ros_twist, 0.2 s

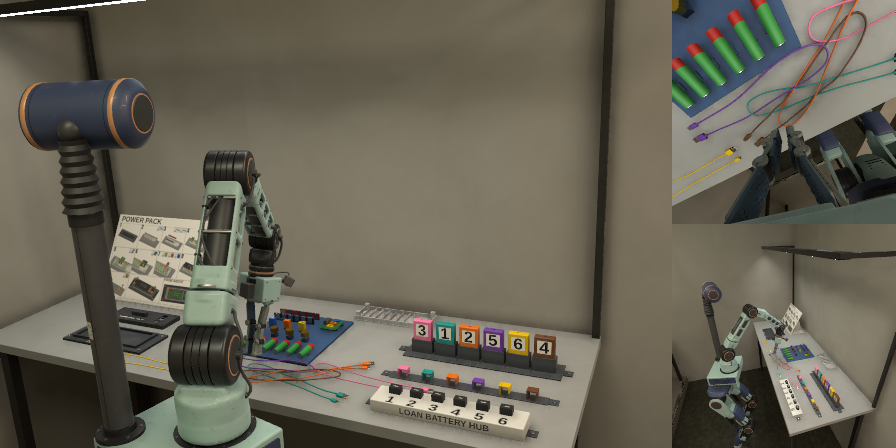R 387 282 934, -25 1 -97, -4 -100 0, 12. Base. Camera -633 -887 1644, 73 63 -26, 64 -77 -6

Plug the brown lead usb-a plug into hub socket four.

twist: {linear: {x: -0.005, y: 0.033, z: -0.070}, angular: {x: 0.02, y: 0.03, z: 0.01}}
gripper: {position: 0.012}
cmd_vel: {linear: {x: 0.000, y: 0.000}, angular: {z: 0.00}}
